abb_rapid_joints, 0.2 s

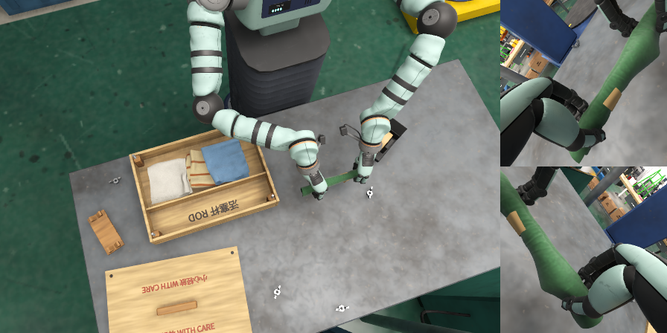R joints 56 30 -51 82 57 -79 66, 584 -80 956, 1 0 -100, 97 23 1, 18, tips 14 19 105, 18 51 106, 3 48 106. L joints 101 31 -122 81 68 -32 92, 579 62 955, 0 0 -100, -96 30 0, 18, tips 16 -20 105, 17 -53 105, 4 -49 107. Torso joints 336. Base. Camera 798 -375 2091, -29 11 -95, 31 95 1
T_ROB_R: MoveAbsJ [56.2,29.9,-50.6,81.9,57.1,-79.2,65.5], vmax, fine, tool0;
T_ROB_R: g_MoveTo 18.3;
T_ROB_R: Set_thumb [14.3,18.5,105.0];
T_ROB_R: Set_index [17.8,50.8,105.7];
T_ROB_R: Set_middle [2.8,48.1,105.6];
T_ROB_L: MoveAbsJ [100.8,31.4,-121.8,81.4,68.5,-32.2,91.8], vmax, fine, tool0;
T_ROB_L: g_MoveTo 18.4;
T_ROB_L: Set_thumb [15.5,-19.8,104.8];
T_ROB_L: Set_index [17.5,-53.1,105.4];
T_ROB_L: Set_middle [3.6,-48.6,107.1];
Set_torso [335.8];
Set_base [0.0,0.0,0.0];

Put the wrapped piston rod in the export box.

T_ROB_R: MoveAbsJ [55.2,31.8,-49.9,88.7,58.5,-85.1,71.1], vmax, fine, tool0;
T_ROB_R: g_MoveTo 3.0;
T_ROB_R: Set_thumb [14.4,39.3,99.4];
T_ROB_R: Set_index [17.0,38.8,101.4];
T_ROB_R: Set_middle [3.4,41.1,102.6];
T_ROB_L: MoveAbsJ [103.0,34.2,-121.0,87.6,66.8,-35.0,95.3], vmax, fine, tool0;
T_ROB_L: g_MoveTo 3.5;
T_ROB_L: Set_thumb [14.7,-39.3,99.7];
T_ROB_L: Set_index [16.8,-42.4,102.3];
T_ROB_L: Set_middle [3.9,-38.1,102.3];
Set_base [0.0,-0.1,0.0];
